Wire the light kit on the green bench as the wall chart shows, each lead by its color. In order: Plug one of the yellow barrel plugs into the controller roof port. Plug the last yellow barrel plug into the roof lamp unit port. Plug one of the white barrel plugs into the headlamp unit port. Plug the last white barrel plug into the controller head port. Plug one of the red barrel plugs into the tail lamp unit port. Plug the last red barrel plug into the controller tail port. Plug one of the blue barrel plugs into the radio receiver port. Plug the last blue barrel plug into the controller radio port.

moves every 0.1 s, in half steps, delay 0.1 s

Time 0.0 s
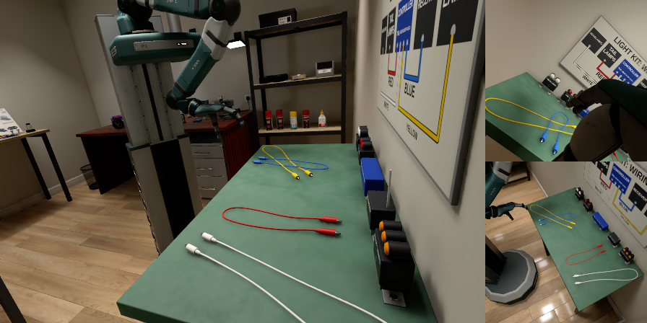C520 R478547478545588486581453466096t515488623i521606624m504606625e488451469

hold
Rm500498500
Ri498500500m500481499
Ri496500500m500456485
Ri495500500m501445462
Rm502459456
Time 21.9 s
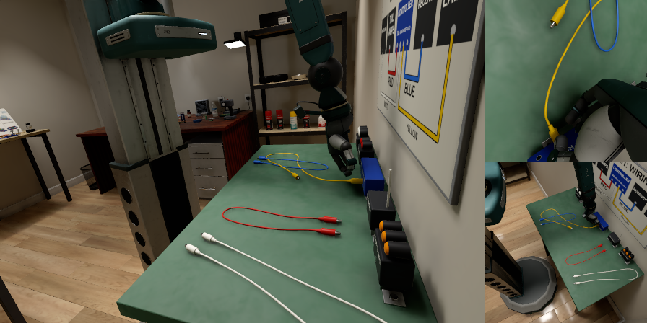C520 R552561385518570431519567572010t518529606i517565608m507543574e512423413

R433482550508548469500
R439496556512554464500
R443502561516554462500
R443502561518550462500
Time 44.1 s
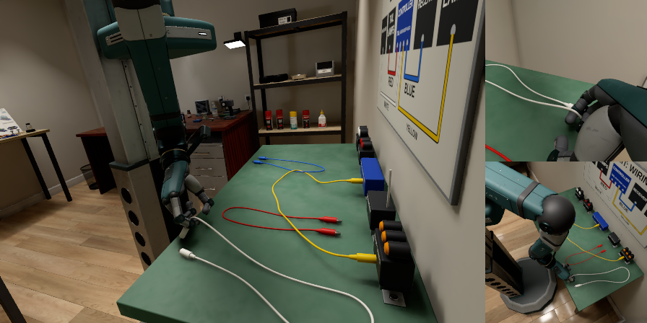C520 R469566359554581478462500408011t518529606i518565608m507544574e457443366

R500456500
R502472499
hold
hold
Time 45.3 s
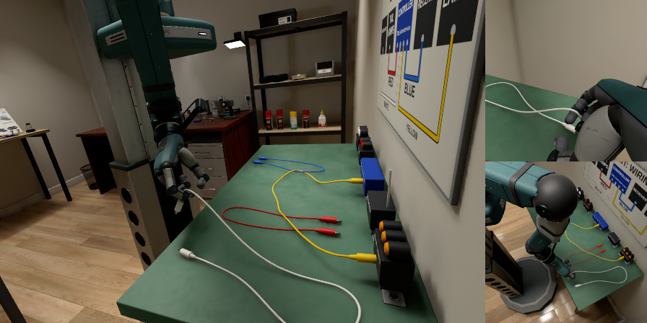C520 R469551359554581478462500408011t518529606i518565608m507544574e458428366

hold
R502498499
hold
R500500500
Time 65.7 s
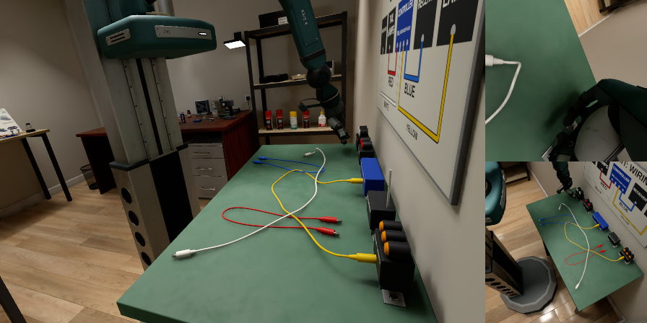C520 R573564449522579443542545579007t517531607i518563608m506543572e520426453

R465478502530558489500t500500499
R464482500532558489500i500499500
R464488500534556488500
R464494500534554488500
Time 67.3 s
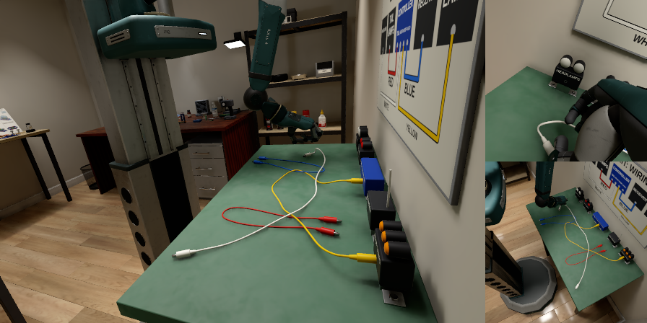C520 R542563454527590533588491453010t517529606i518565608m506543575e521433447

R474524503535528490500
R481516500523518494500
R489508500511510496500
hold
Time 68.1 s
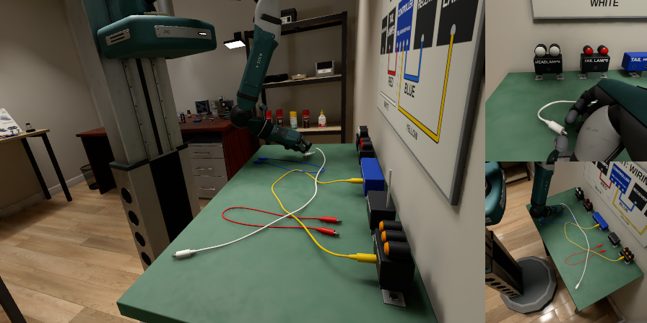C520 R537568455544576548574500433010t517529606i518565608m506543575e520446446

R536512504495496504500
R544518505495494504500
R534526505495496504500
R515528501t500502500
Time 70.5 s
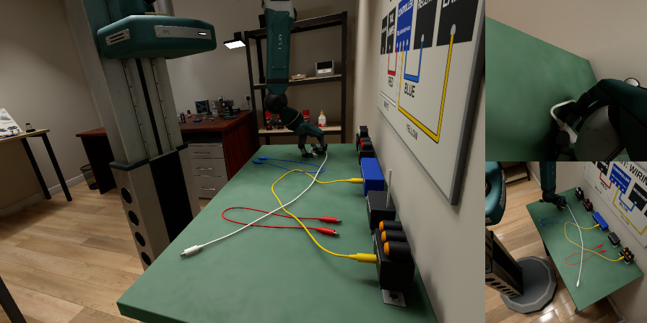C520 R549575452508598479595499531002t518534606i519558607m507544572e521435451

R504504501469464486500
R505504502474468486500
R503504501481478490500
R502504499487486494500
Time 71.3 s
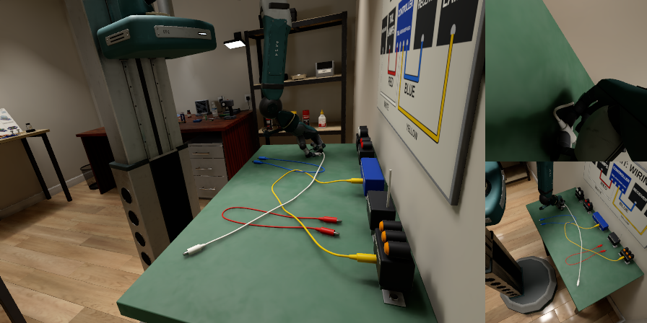C520 R551575452530587460580500560001t517534606i519558606m507544572e520439454

Rt501504499i500497500
R499504498t502511495i502491496m500500498
Rt503518491i503485492m500500497
R499504498t503519489i503484490m500500497
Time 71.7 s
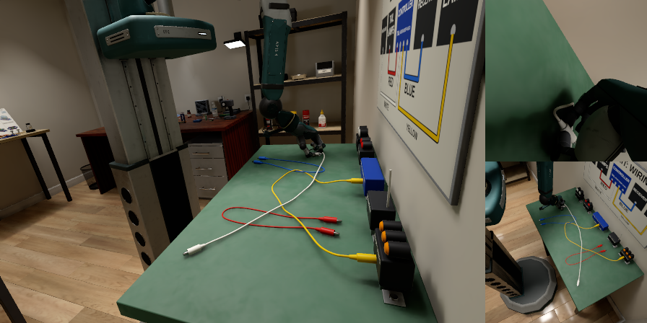C520 R551574452530587460580500560000t517536605i519558606m507544572e520439454

Rm500500497
Ri503483490m500500497
Rm500500497
Rm500500497
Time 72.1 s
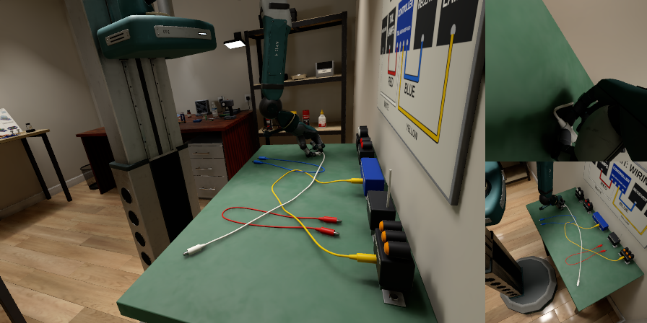C520 R551574452530587460580500560000t518537605i519558606m507544568e520439454

hold
R499504498t502518489m500500497
R499496498497498503500
R499486498493494509500
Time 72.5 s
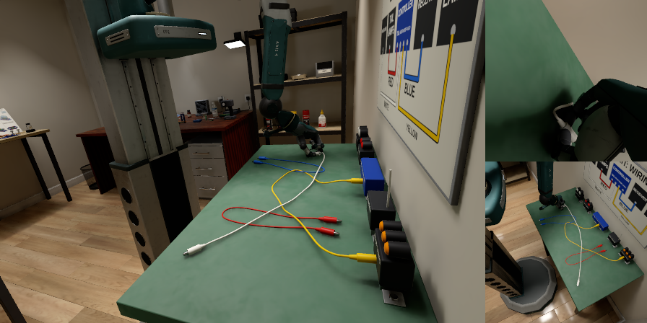C520 R551574452530587460580500560000t518537605i519558607m507544564e520439454

R506468498487488517500t503516491i503484491m500501499
R515458499484484527500t502512494i502488493m500501499
R527464499482480534500t502508496i502491495m500501499
R542474498481476536500t502509496
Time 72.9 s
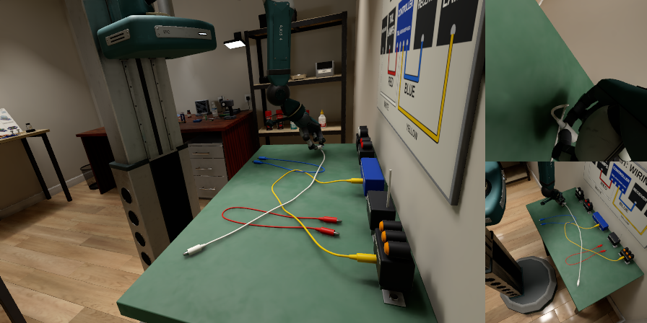C520 R553568452521587455572518567000t517537605i518558607m507545562e520429454

R549478500482472538500t502511494i502488493
R552482498484472540500t502514492i501487492
R556492497486474539500t503516491i502485491
R557504492489476536500t503517489i503483489
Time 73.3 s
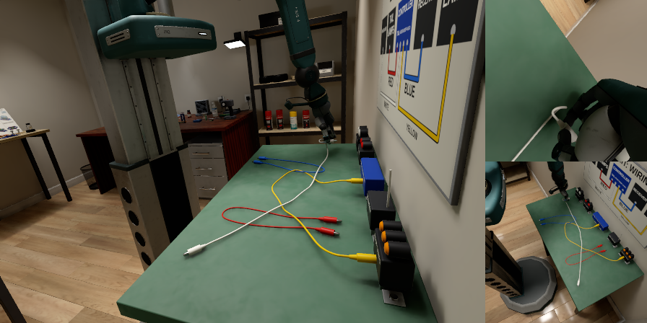C520 R563564451507584446549544575000t517537605i519558608m507545562e520422454

R547514489492482526500t503518488i503482488
R534518488496490518500
R523516492498494511500t503518489
R513510495
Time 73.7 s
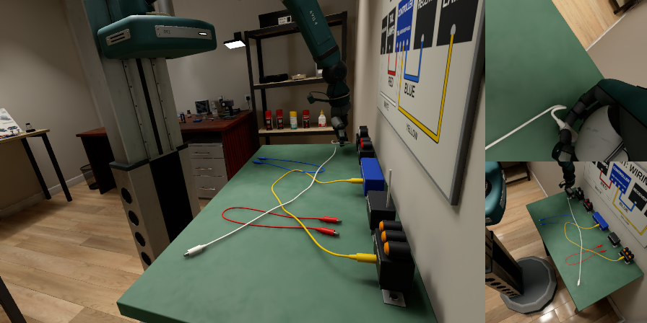C520 R572567449498582443530555578000t517538605i519557607m507545562e521431453

hold
R502500499500500500500t503514492i503486491
R500500500t502510495i502490494m500501499
Rt502507497i502492496
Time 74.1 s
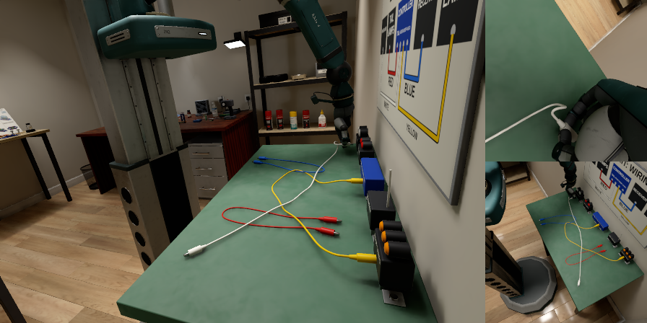C520 R574567449498582442529556578000t517537605i518557607m507545562e521435453

hold
R501500497501502502500t501508496m500500501
R503500497
R507500495501504502500
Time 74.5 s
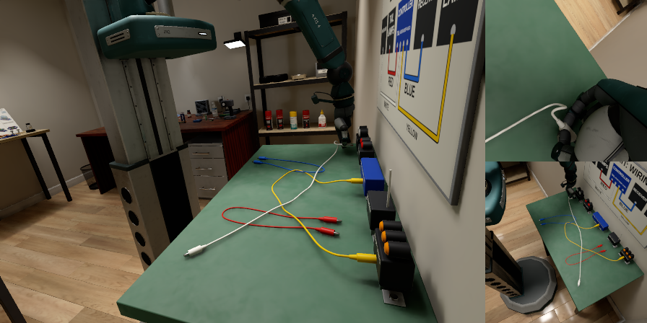C520 R574568448497582442529556578000t517537606i520558608m507546562e521435453

R511500494501504502500
R513500495501502502500
R511500496
R509500497
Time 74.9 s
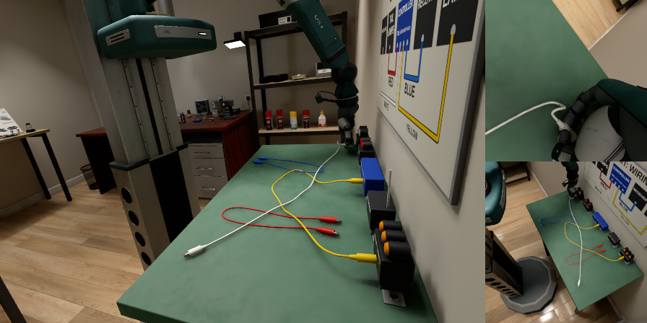C520 R576568447494582443530556577000t517537606i520558608m507546562e520437452

R509498497500500500500t502510494i501490494
Rt502512493i501488493
Rt502514492i502486492
Rt502516491i502485490
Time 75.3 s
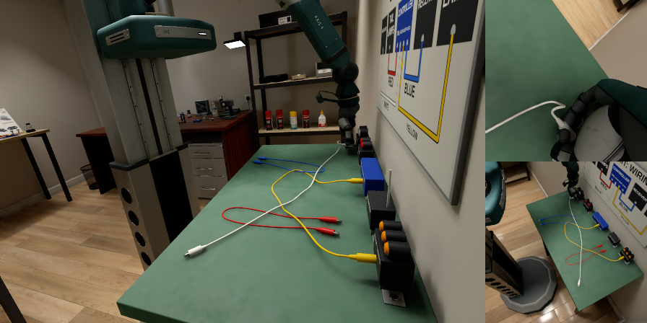C520 R576568447494582442529556577000t518537605i519558608m507546562e520438452

Rt502518490i504483489
Rt502518489i504482488
R506498498
R502498499
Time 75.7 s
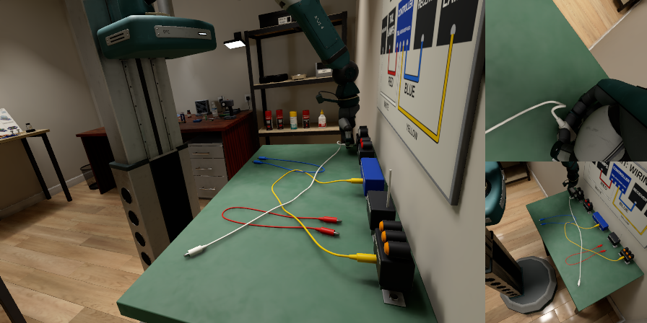C520 R576568447494582442529556577000t519538605i519558608m507546562e520438452

R496500501
R491500503500498500500
R489502504
R491500503t501513493i503486492
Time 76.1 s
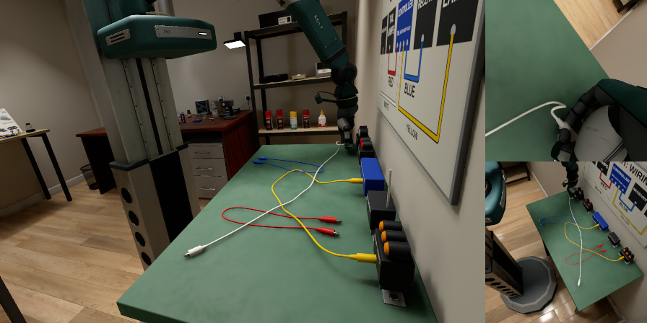C520 R575568448495582442529556577000t518538605i519558608m507546562e521437452

R494500502t501509495i502490494m500500499
Rt501507496i502492495
hold
Rm500500501
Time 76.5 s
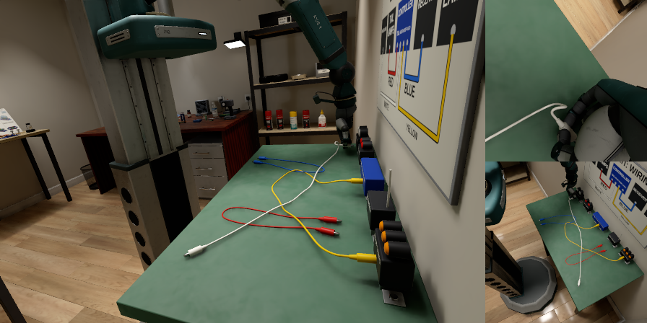C520 R574568448495582442529556577000t518537605i519558608m507546562e521437452

hold
R502498499501500497500
R504496499500498494500
R504496499500498494500
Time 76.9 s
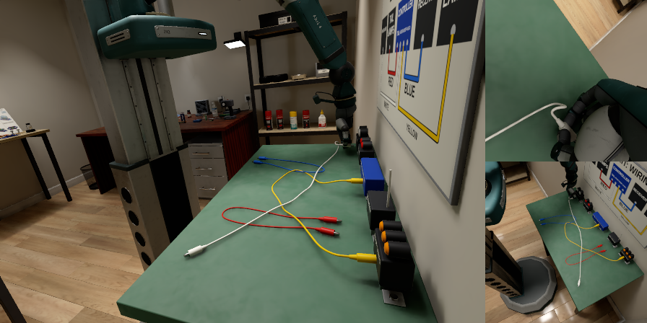C520 R574568448496582442529556577000t518537605i519558608m507546562e521436452

R504496499500498494500
hold
hold
hold
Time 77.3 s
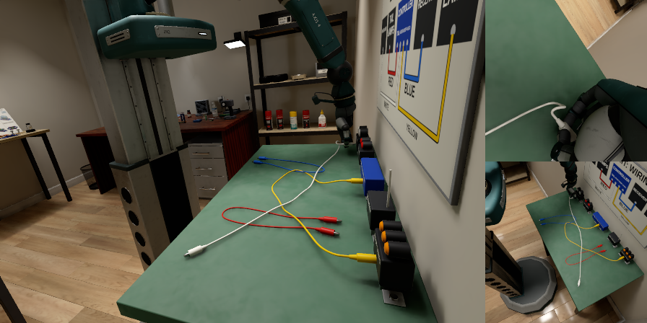C520 R575567448500582442530555578000t518537605i519558608m507546563e521435452

R502500499499500498500
R504500499501500496500
R508498497
R509498497
R509500497
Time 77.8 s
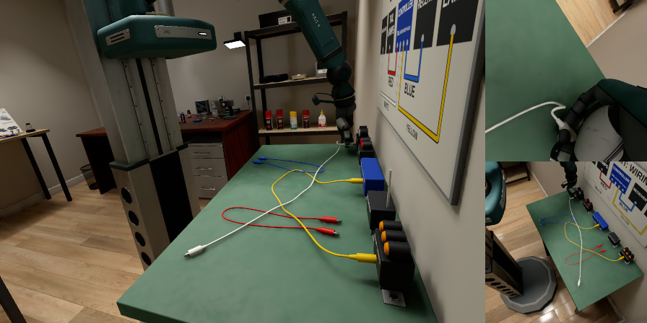C520 R576567448501582442531554578000t518537605i519558607m507546563e521435452

R509500497t500509496i501491495m500499500
Rt500511494i502489494
Rt500513493i502487493
Rt500515491i501486491
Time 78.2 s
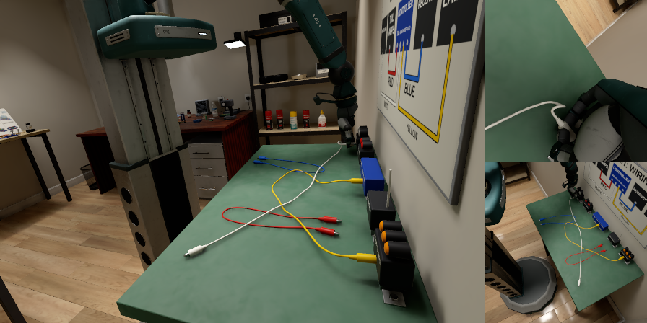C520 R577567447501582442531554578000t519537605i520557607m507545563e521436452

Rt500517490i500485490
R506498500t501519489i502483489
R512498498
R518498496499498498500
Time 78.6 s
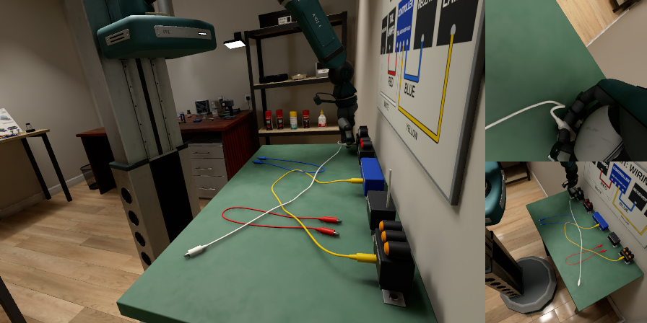C520 R577567447501582442531554578000t518537605i520557607m507545563e521436452

R523496494501498496500i504482488
R527494492499496492500
R525494493499492485500
R523494494499490479500
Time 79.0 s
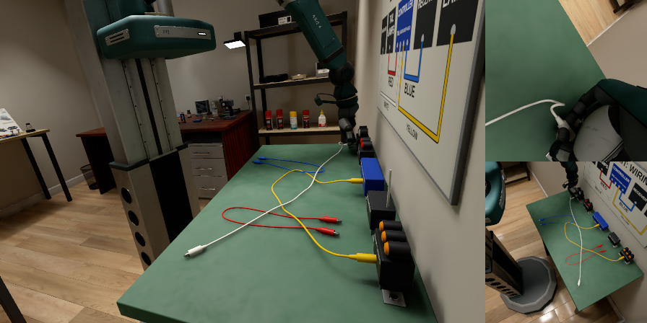C520 R578568447504581442530554578000t520538605i518557608m507545562e521437452

R521492494498488475500
R520492497498488475500
R520492497496490478500
R520492497497490480500
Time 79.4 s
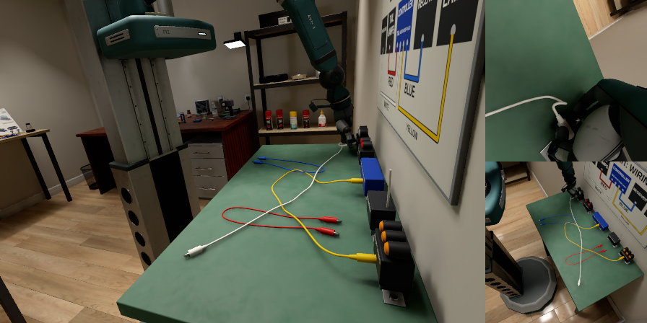C520 R579568447521578441531551580000t522538605i518558608m507545562e521433452

hold
hold
R522492496501500496500
hold
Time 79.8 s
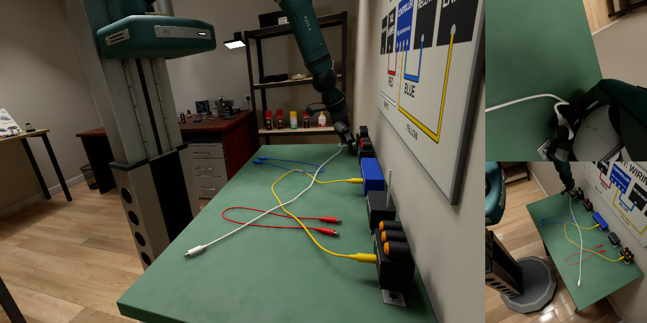C520 R579568446530575441531550581000t522538605i518558608m507545562e521432452

hold
R524490496498498507500
R525488493497496514500
R527486492498498511500
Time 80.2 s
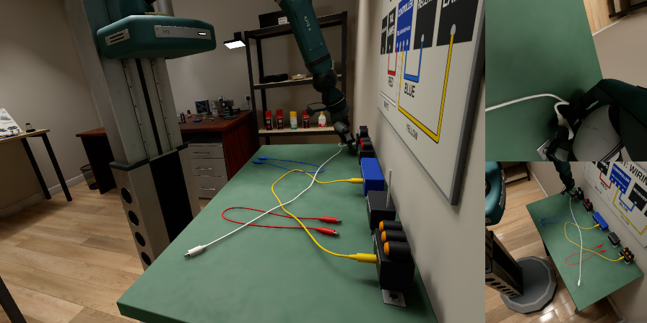C520 R579567446529576441529551581000t522538605i518558608m507545562e521432452

R529486492499500504500
R526488495499498496500
R522490496499496490500
R520490497499494485500
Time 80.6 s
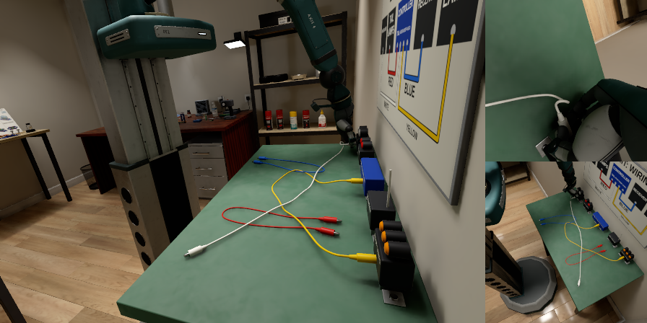C520 R580567446526576441524554581000t522539605i518559609m506545563e521433452

R520490497498494484500
R520490497500496487500
hold
R520490497501500496500
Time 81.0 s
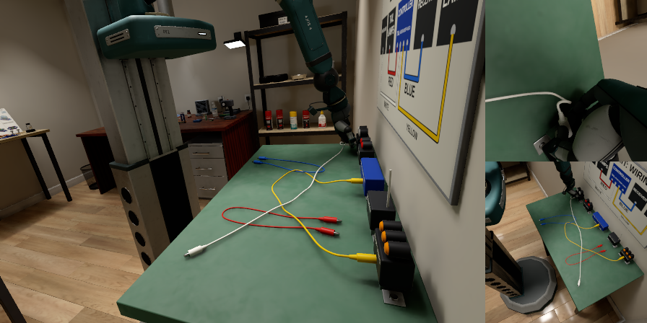C520 R581567446535573441524554581000t522539605i518559609m507545563e521432452

hold
hold
R522490496499500503500
R522488496498498505500
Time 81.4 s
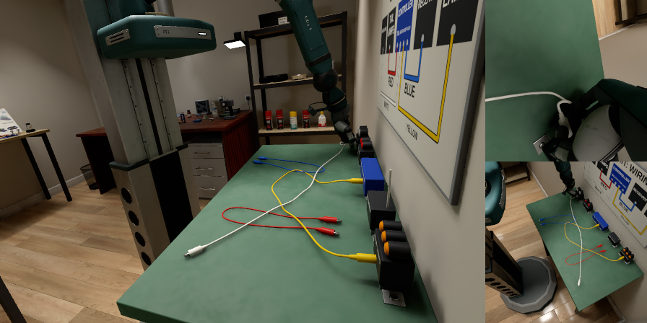C520 R581567446535573441524554581000t522539605i518559609m507545563e521432452

R524488496499498503500
R524490496500500500500
R524490496
hold
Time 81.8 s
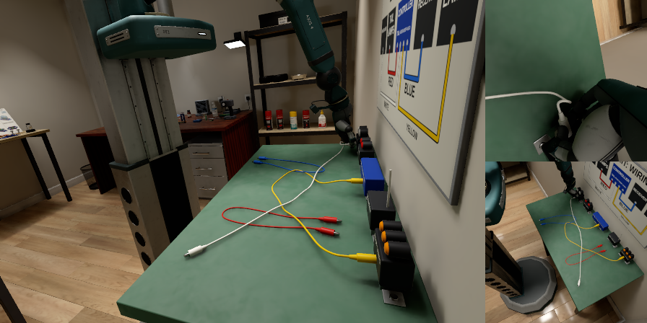C520 R581567446533574441520555581000t523539605i518559608m507545563e521432452

hold
R512494498t498509495i502489494
R502498499501500497500t499500500i500499500
R500500500t500498500i500502500
R502500499500500500500t501496501i500504500
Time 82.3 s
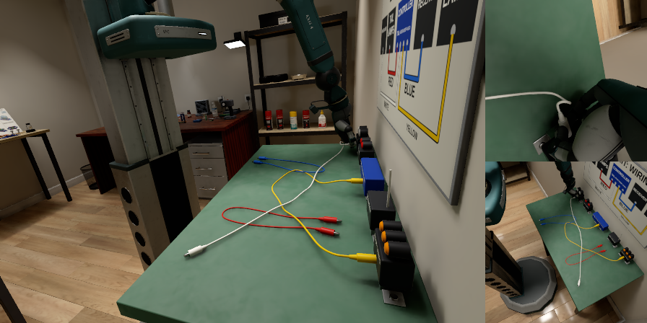C520 R581567446534574441521555581000t522538605i518559609m507545563e521432452

Rt499493501i499506499m500499503
Rt496491502i499506499m500499506
Rt496494501i500503499
Rt497498500m499500510
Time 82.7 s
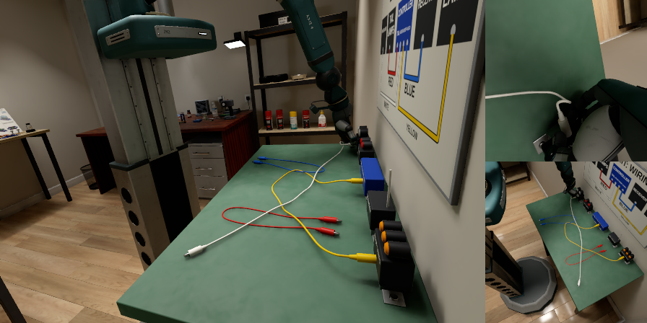C520 R581567446534574441521555581010t520530607i517566608m507544567e521432452

R499496503t498500499i500499500m499500509
R494490508500498500500m500501509
R483476517501498497500t498500500m500501502
R472466523503502497500m500500499
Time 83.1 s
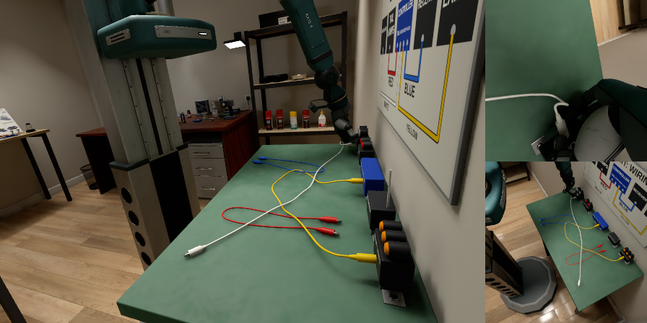C520 R580565447534574442520555581011t518529606i517566608m506544577e521431452

R448462514508514493500
R427466497512524487500m500500498
R419480465512528487500t501500500m500500499
R421494435509530490500
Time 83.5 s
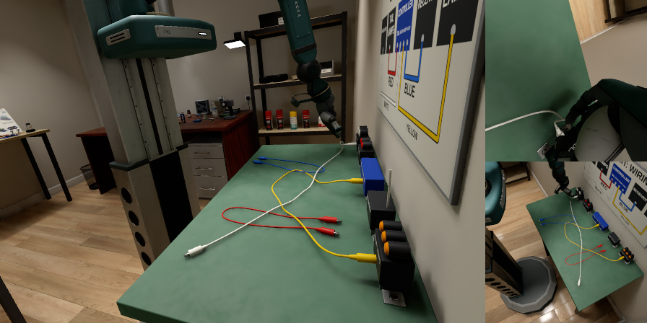C520 R567558449533575442534548581011t517529606i517565608m506544575e520419454

R423502421508530493500
R424504419506532494500
R424502419506532494500
R422502418506534494500
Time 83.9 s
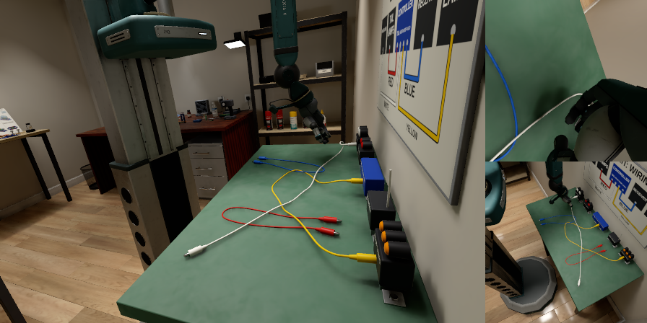C520 R550558433523577440555541573011t518529606i517565608m506544574e519416444

R423502417506536492500
R423502417506536492500
R422500418506538492500
R422500418506540492500
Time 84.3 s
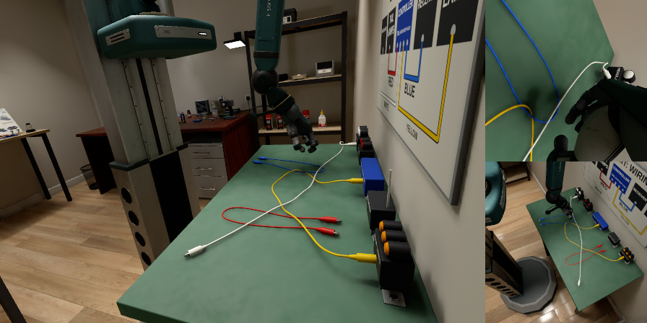C520 R534558416512578439575533558011t518529606i517565608m506544574e517417429

R423500417503540490500
R422500418503542490500
R420500418503544490500
R422500418503544490500
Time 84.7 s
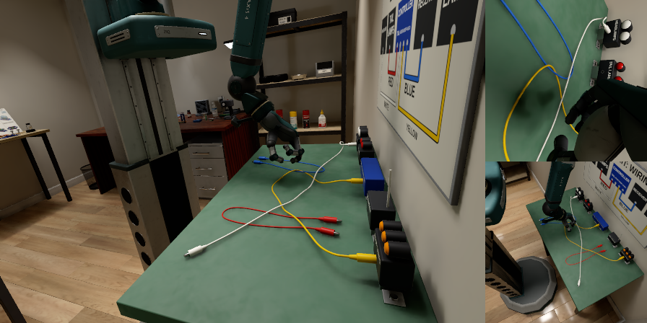C520 R517558400499581441591525533011t518529606i517565608m506544574e512420412

R422500418502544489500
R419500416500546489500
R417502417500546489500
R420506418500546489500
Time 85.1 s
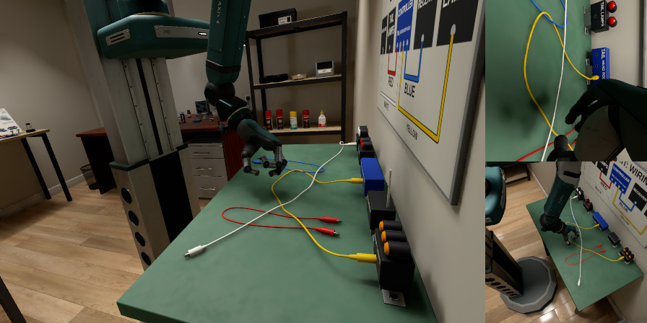C520 R500558383486582445598517501011t518529606i517565608m506544574e500423393

R420512420500546489500
R418514421499544490500
R418518421498544488500
R421520422498542488500
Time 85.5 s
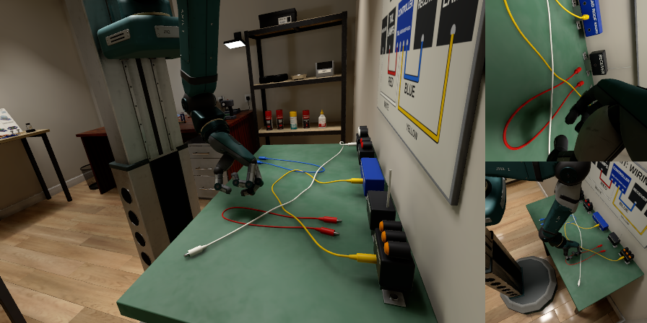C520 R482561367475584452594509468011t518529606i517565608m506544574e484427378

R426520425497538491500
R432518435497534491500
R451512452497524492500
R468508471499514496500
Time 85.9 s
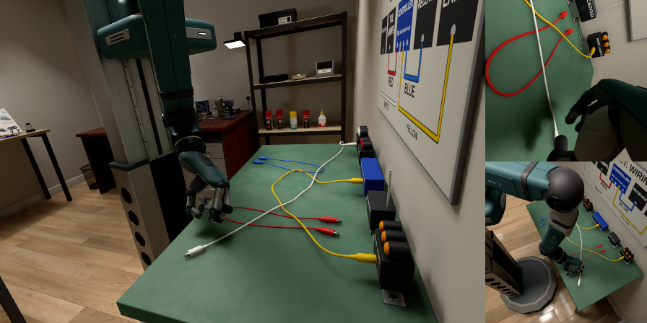C520 R468565353470586458582501443011t518529606i517565608m506544574e467432369

R485504486
R494502494500502500500
hold
hold
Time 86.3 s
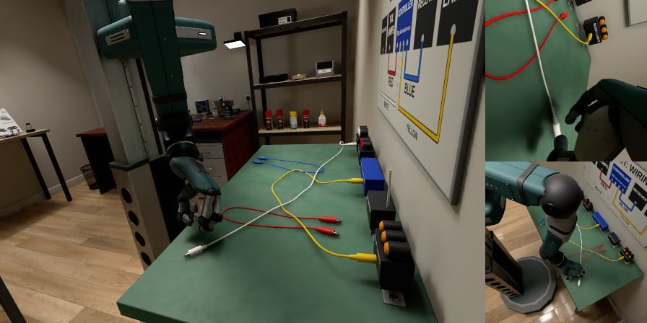C520 R465566350469586459580500440011t518529606i517565608m506544574e463433367

R502504493
R502508482
R505518466500502500500
R506526457
